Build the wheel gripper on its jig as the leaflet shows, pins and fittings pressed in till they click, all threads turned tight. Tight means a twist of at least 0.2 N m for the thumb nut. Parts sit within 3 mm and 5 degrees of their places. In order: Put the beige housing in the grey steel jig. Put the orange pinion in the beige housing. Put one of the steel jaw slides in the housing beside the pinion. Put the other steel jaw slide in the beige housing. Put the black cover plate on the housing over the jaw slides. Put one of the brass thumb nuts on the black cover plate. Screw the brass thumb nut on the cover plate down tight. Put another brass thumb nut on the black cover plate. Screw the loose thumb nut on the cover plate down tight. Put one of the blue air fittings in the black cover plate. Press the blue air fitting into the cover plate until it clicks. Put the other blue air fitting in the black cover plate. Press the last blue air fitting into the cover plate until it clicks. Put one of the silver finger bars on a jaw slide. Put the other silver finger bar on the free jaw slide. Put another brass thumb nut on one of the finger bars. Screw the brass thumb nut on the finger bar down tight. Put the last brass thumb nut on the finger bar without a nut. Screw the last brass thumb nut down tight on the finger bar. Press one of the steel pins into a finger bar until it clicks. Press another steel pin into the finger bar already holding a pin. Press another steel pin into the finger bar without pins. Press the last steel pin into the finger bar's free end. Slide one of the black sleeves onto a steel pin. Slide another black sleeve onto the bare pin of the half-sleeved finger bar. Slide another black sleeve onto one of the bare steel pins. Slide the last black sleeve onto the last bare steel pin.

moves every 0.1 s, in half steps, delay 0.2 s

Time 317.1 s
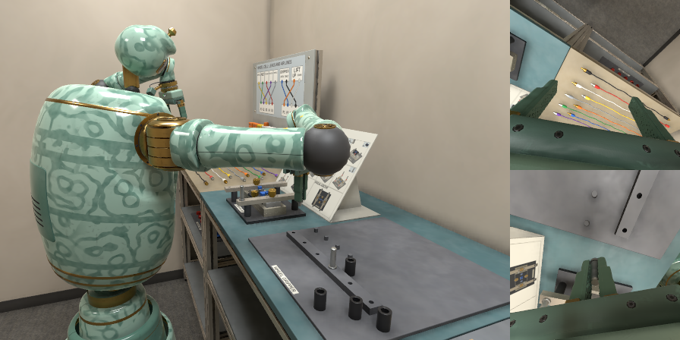C514 R530575477499600499436499424011e532526406 L421534572515598513434500575110e347502581

R489486612
R489484612
R489484612
R488484610
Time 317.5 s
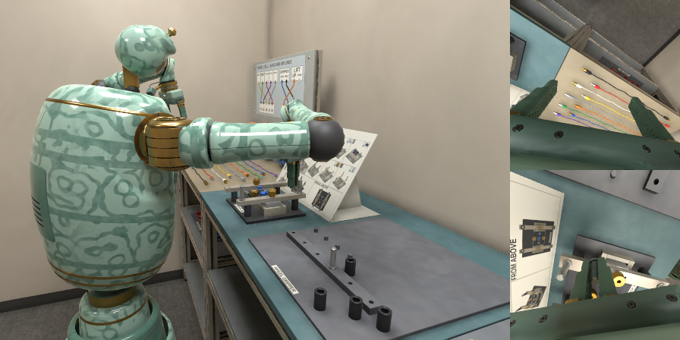C514 R527572502499600499436499424011e533524431 L421534572515598513434500575110e347502581

R490484610
R490486610
R492502598
R493520580
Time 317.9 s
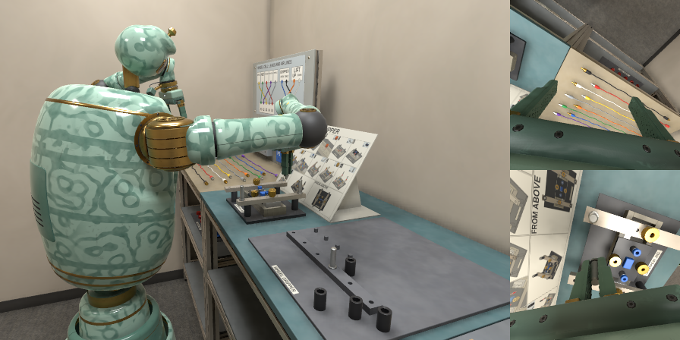C514 R525569525499600499436498424011e526521454 L421534572515598513434500575110e347502581

R497536547
R500540519
R502528501
hold
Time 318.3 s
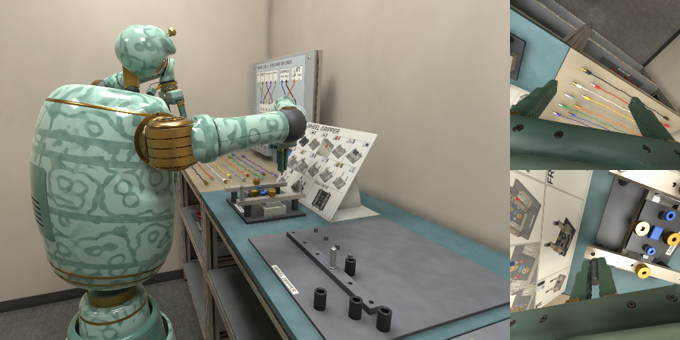C514 R524575537499600499436499424011e520524465 L421534572515598513434500575110e347502581

R501500498
hold
hold
R501502498
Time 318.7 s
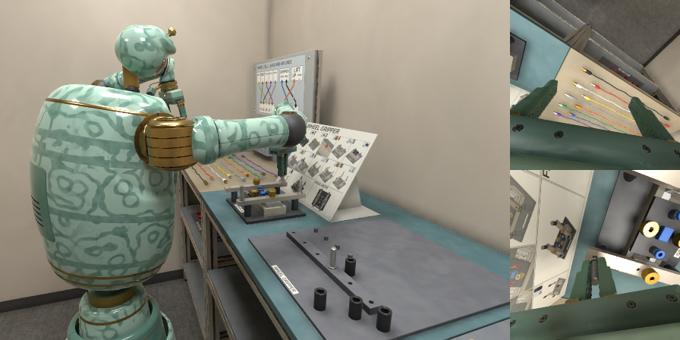C514 R524577537500600500436500423011e520525465 L421534572515598513434500575110e347502581

R501506498
R500508500
R500508500
R498508499
